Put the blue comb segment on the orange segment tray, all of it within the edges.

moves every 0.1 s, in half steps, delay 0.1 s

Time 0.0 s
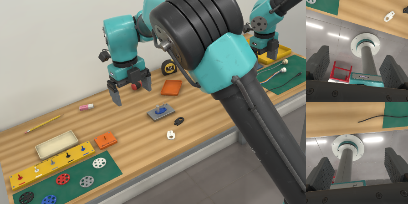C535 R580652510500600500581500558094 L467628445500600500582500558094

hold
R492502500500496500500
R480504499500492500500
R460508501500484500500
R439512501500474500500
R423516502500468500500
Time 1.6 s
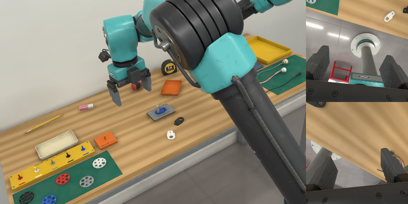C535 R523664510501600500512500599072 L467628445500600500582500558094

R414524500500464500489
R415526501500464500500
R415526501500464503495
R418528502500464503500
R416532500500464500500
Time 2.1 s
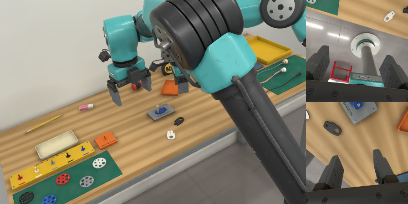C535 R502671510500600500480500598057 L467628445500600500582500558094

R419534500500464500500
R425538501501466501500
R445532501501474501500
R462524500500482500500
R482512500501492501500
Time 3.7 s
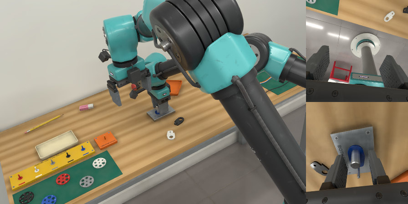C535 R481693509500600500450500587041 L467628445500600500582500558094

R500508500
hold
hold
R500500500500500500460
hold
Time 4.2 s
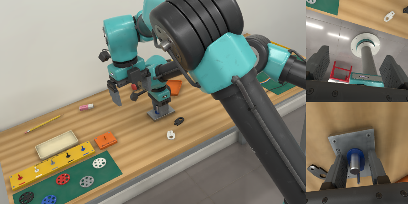C535 R481695509500600500450500587041 L467628445500600500582500558094

hold
hold
hold
hold
R500492500
R500482500
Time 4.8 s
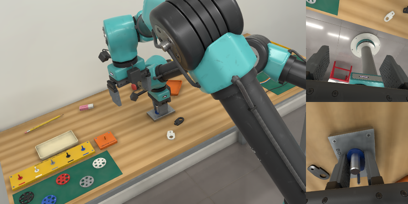C535 R481695509500600500450500587029 L467628445500600500582500558094

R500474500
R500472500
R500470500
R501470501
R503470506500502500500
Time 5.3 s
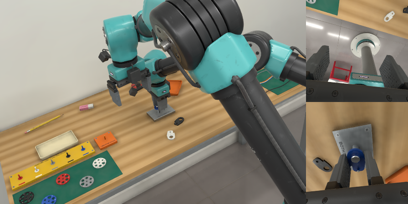C535 R481687509500600500450500587029 L467628445500600500582500558094

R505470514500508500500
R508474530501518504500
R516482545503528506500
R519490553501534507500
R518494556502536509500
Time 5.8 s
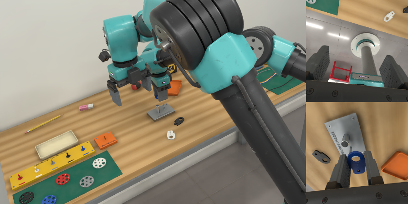C535 R484681517497600501465498594029 L467628445500600500582500558094

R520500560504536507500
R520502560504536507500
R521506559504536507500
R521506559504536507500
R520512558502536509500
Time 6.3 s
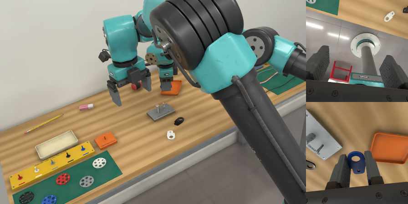C535 R489681534491599507500493600029 L467628445500600500582500558094

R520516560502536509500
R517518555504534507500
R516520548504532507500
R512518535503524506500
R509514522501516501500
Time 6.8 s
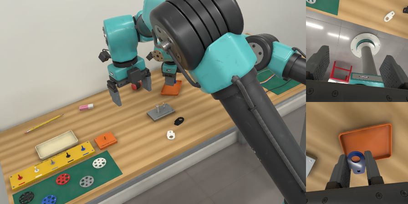C535 R494686548487598512532492595029 L467628445500600500582500558094

R502506509
hold
hold
hold
R496502501500504503500
R493506501500510503500
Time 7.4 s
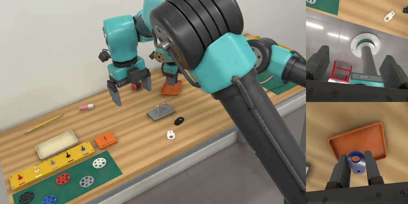C535 R494687550487598514537492593029 L467628445500600500582500558094

R493508501498516504500
R493508501498520504500
R496508501498524504500
R497508500500522506500
R497506500500520506500
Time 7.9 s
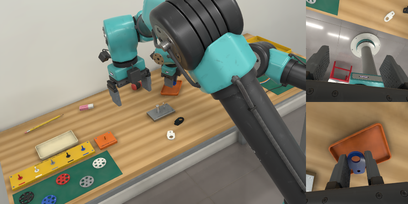C535 R493689550486598515553495585029 L467628445500600500582500558094

R497508500497520506500
R499510501498518504500
R500512500498514504500
R499520499499508501500
R499522501500504500500
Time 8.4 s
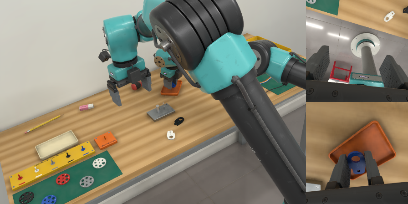C535 R492691550484597516565498576029 L467628445500600500582500558094

R500520500
R500512500
hold
R501502501
hold
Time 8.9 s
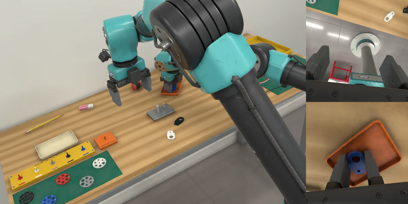C535 R492696550484597516567498575029 L467628445500600500582500558094

R500500500
R500500500500500500510
R500500500500500500508
hold
hold
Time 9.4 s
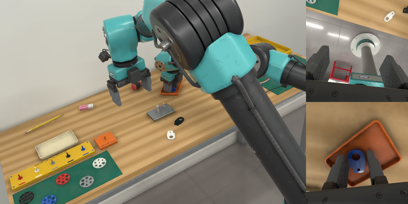C535 R492696550484597516567498575037 L467628445500600500582500558094

R500498500
R500484500
R500466500
R504440496
R508420490500500500540
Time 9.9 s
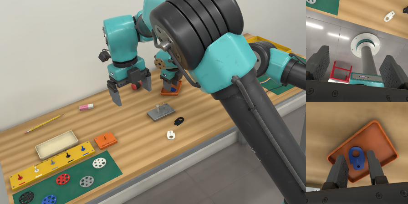C535 R492691550484597516567498575037 L467628445500600500582500558094

R518410481500500500540
R524420473500500500540
R527438476500500500540
R518468481499500499538
R509484489
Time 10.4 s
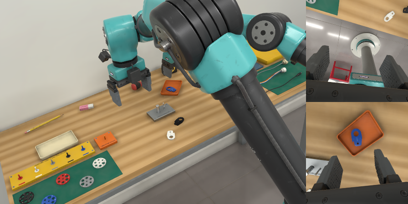C535 R498671545484597516567498575069 L467628445500600500582500558094

hold
hold
hold
hold
hold
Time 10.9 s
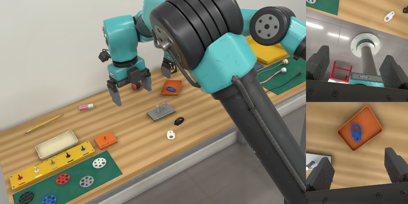C535 R498669544485597516567498575094 L467628445500600500582500558094

hold
hold
hold
hold
hold
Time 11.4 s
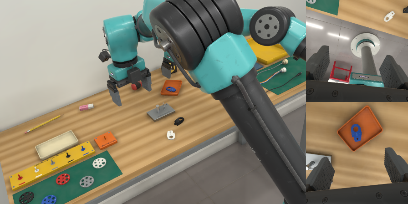C535 R498669544485597516567498575094 L467628445500600500582500558094

hold
hold
hold
hold
hold
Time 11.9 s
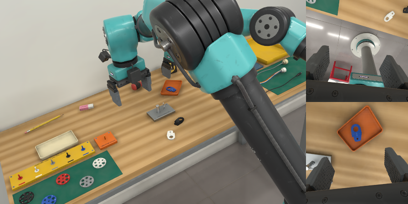C535 R498669544485597516567498575094 L467628445500600500582500558094

done
